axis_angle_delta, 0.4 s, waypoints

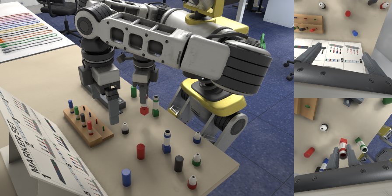R 271 24 119, 0 0 -100, -69 -73 0, 21. L 459 159 242, 0 0 -100, 0 100 0, 110. Base. Camera 609 627 601, -41 -71 -57, -87 50 1

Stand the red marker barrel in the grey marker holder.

right position: 3.8 -14.0 2.1; rotation: 0.01 0.03 -1.00 4.3; gripper: 1.1
left position: 0.0 0.0 0.0
base: 0.0 0.0 0.0
